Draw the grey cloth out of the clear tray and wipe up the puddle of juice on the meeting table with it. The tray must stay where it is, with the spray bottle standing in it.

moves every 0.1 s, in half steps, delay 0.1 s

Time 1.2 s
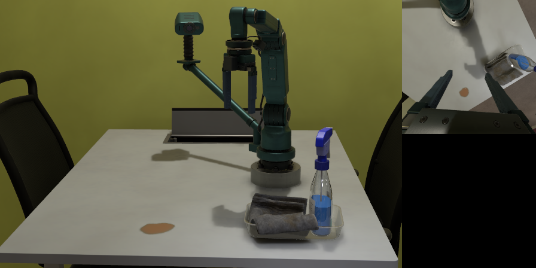C514 R526586673500600500565500424080

hold
R503506492
R507514481500498500494
R517528459500496500500
R525544438500494500495
R532558420500492500500
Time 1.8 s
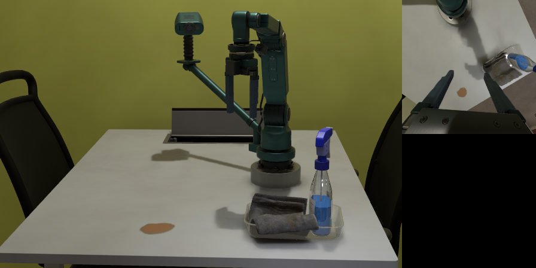C514 R528589668500600500566500425069

R537564409500490500495
R539568405498490500500
R540568401498490500496
R537572403498490500500
R537574403498490500500
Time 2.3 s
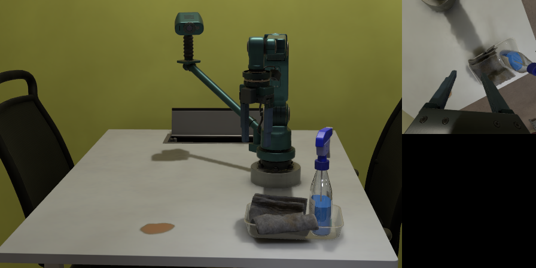C514 R536604647499600501572501430060

R535580412498492498500
R530582424498494498500
R522574442
R515560459498498500497
R508538477498500500497
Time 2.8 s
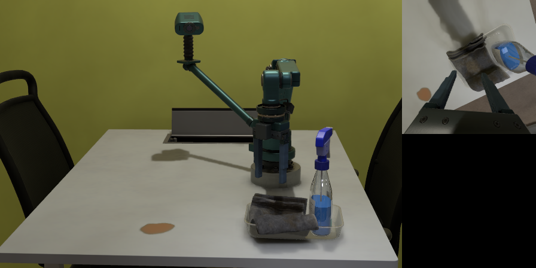C514 R544623630500600501575500434057

hold
hold
hold
hold
hold
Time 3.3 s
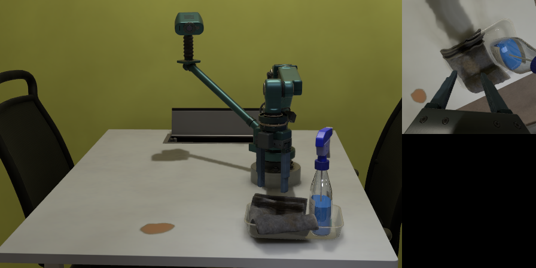C514 R544625628500600500575500434057

R500518500
R500538500
R500562500
R500576500
R500576500
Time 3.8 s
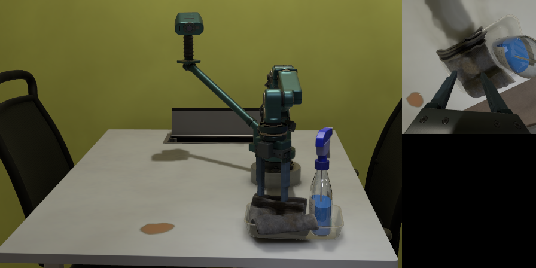C514 R544635628500600500575500434057

R500568500
R500552500
R500540500500500500491
R500524500
R500512500500500500489
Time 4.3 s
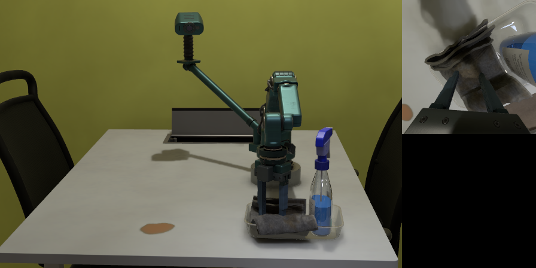C514 R544646628500600500575500434048

R500506500
R500504500500500500490
R500504500
R500504500500500500490
hold
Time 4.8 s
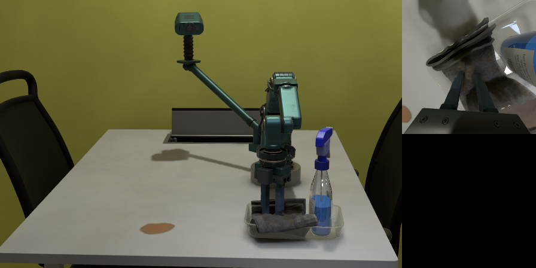C514 R544647628500600500575500434018

R500502502500500500491
R500500500500500500491
R500500500500500500494
R500500500500500500494
R500500500500500500495
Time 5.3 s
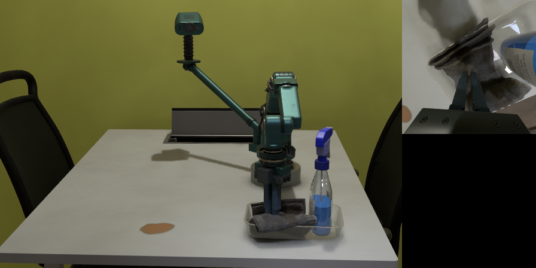C514 R544647628500600500575500434010

R500500500500500500495
R500502500500500500495
hold
hold
hold
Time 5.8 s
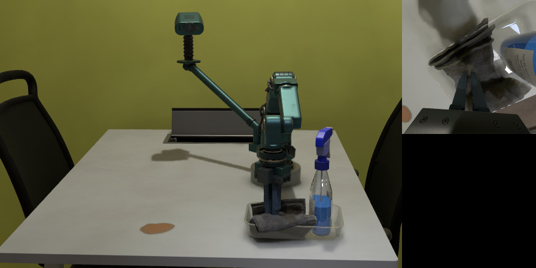C514 R544647628500600500575500434009

hold
hold
R500484500
R500464502
R498432502
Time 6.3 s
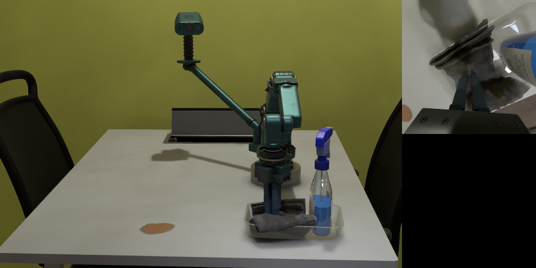C514 R544644628500600500575500434009

R494408506
R483390515
R472382524
R454386527500500502500
R436398525496500506500
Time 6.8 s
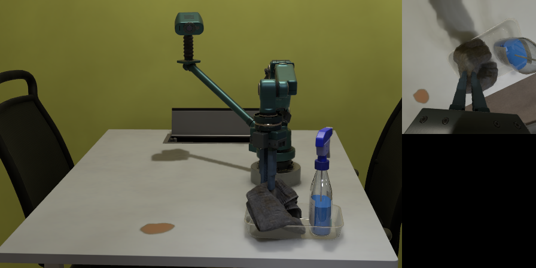C514 R540623631500600499575499434009

R408428519489500511500
R387460512483502517500
R371492502478502520500
R364508496476502522500
R360516493476502524500
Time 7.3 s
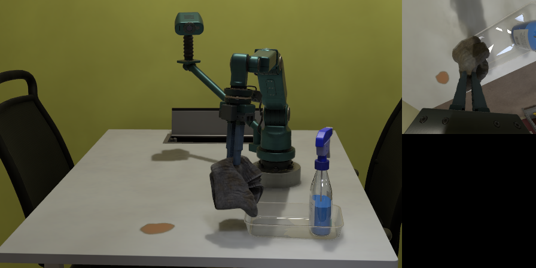C514 R517611634490599488574499433009

R360520493476502524500
R364526494476502524500
R370534494478502522500
R386554495481500519500
R404574499487500513500
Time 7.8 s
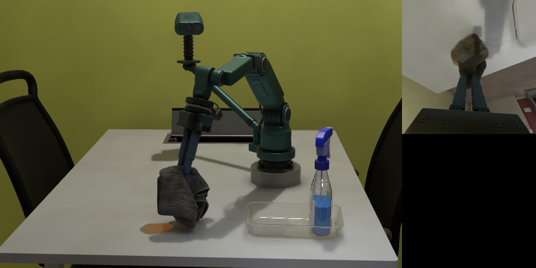C514 R485618633473591470574500433009

R428592501491500507500
R448600502
R464598501
R476588502
R488568501
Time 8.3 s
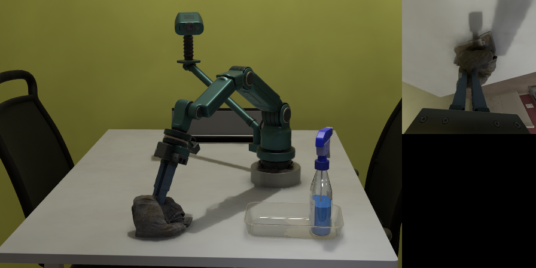C514 R472639633470589467574500433009

R494548502
R498528500
hold
hold
hold
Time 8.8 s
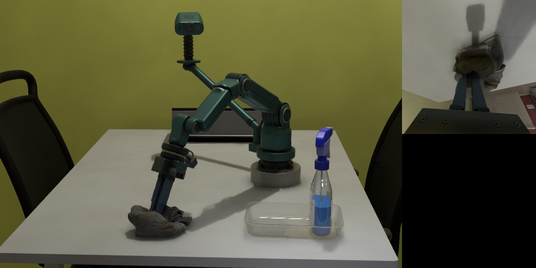C514 R471644633469589466574500433009

hold
hold
hold
hold
R495510492
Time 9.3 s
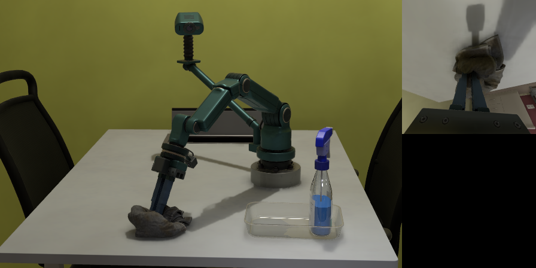C514 R471644633469589466574500433009

R491510481
R504508468
R525508464
R542506475
R550508498
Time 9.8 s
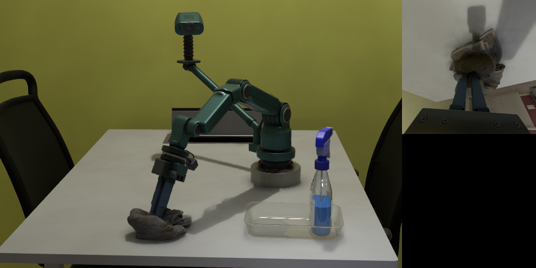C514 R473645628469589467574500433009

R542506525
R525508546
R500508556
R480506559
R462506549
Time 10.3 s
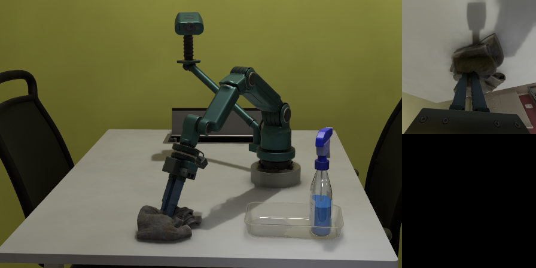C514 R478645635470589465574499433009

R451506536
R443506516
R444504496
R458504471
R476504452
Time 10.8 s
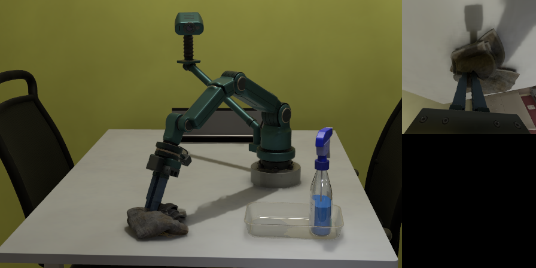C514 R467645639470589466574499433009

R500504444
R520502443
R540504453
R551504464
R559504482500500500500
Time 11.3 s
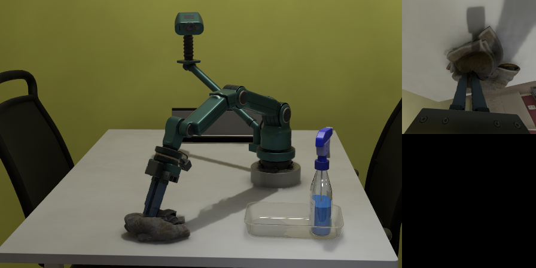C514 R470645628469589467574500432009

R560504503
R548504528
R531504546
R508504557
R488504557
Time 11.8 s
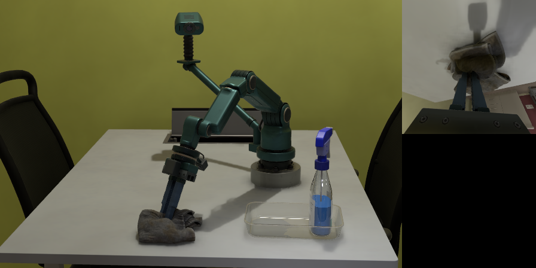C514 R478645633469589466574500433009

R468504552
R453502539
R444504522
R442504502
R454504476
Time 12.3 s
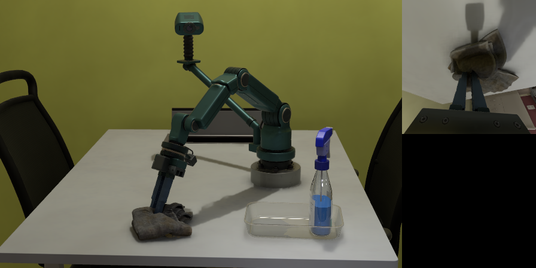C514 R470645640470589466574500433009

R469502458
R494502445
R514502443
R534502448
R547502459
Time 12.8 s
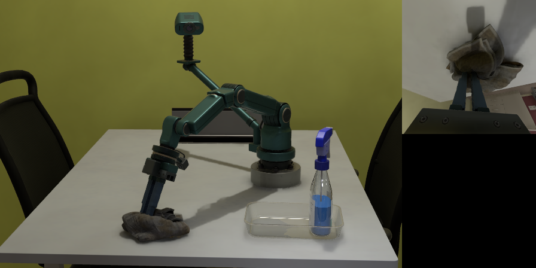C514 R467645630469589467574501432009

R558504476
R560504497
R554502522
R545502545
R537504567
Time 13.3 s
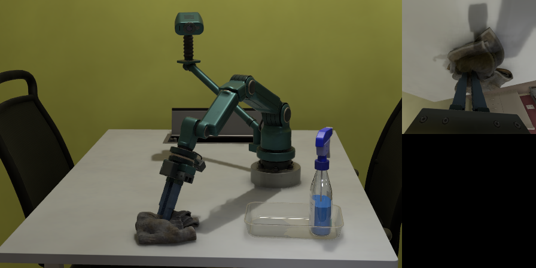C514 R477645629469589466574500432009

R530504580
R529504588
R527504590
R529502590
R527502590
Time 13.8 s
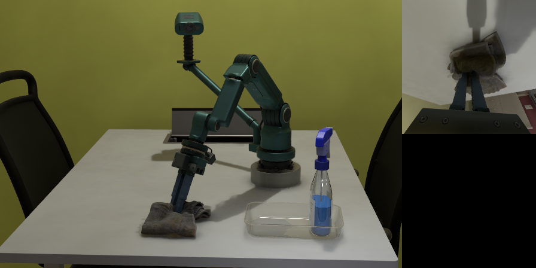C514 R484645648469589466574500433009

R527502590
R525504588
R522504576
R520504560
R511502537
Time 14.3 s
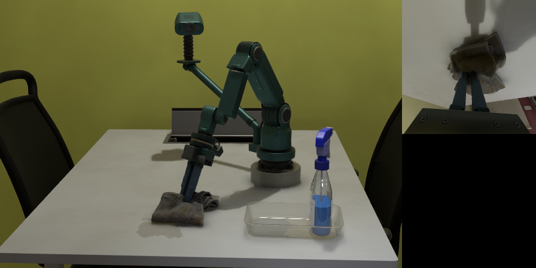C514 R490645666469589466574500433009

R507502519
hold
hold
hold
R500500502502500498533
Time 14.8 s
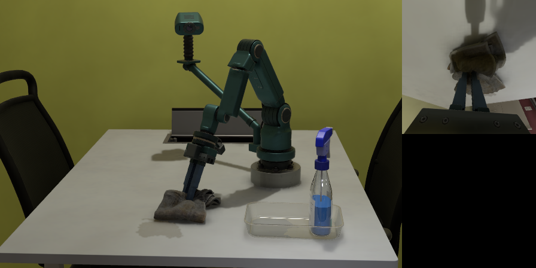C514 R490645668469589466574500432009

R502496504502500498540
R502492504500500500540
R504486506500500500519
R507478509
R509468511500500500510
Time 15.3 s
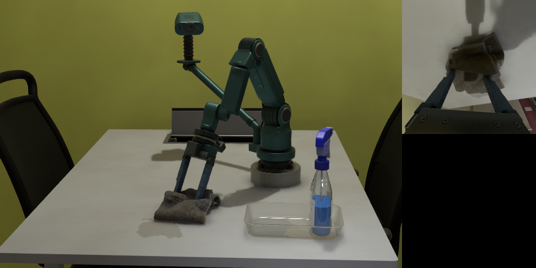C514 R491644669469589467574500432068

R509466511
R507470509
R506476506
R506476504
R508478507
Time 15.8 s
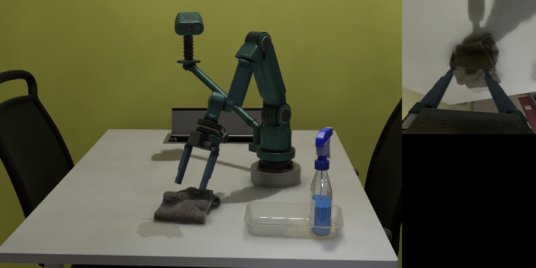C514 R493637671468589467573501432078

R508478505
R508478505
R508478507
R507478509
R507478511
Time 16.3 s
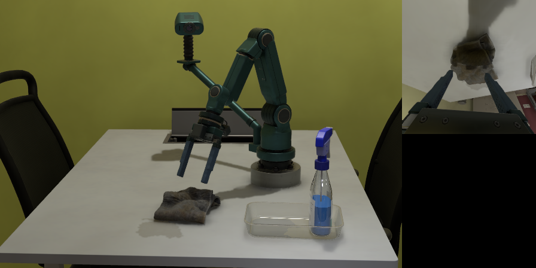C514 R494631672469589466574500432078

R509464511
R513442511
R515426513
R513430515
R511446513
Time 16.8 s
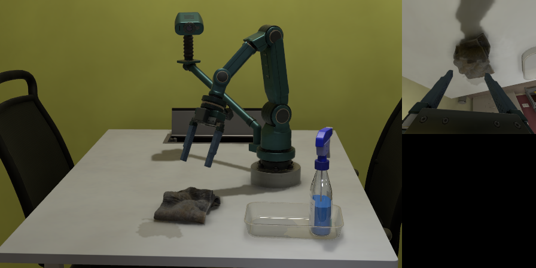C514 R497620674469589467574500432078

R508470507
R504488502
hold
hold
hold
